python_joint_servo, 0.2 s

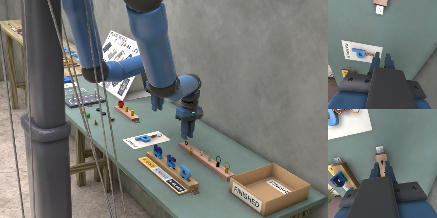R joints -35 25 54 0 -79 -55, 485 66 63, 0 0 -100, 100 -1 0, 18. L joints 8 7 89 0 -96 81, 473 272 111, 0 0 -100, 100 -2 0, 18. Torso joints 830. Base. Camera -550 -1223 860, 53 75 -38, 83 -56 5
right.servo_j([-0.606, 0.443, 0.940, 0.004, -1.383, -0.952])
right.gripper.move(0.018)
left.servo_j([0.142, 0.115, 1.559, 0.001, -1.678, 1.411])
left.gripper.move(0.018)
torso.move(0.830)
base.move(0.000, 0.000, 0.000)

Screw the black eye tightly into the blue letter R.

right.servo_j([-0.605, 0.449, 0.886, 0.004, -1.335, -0.953])
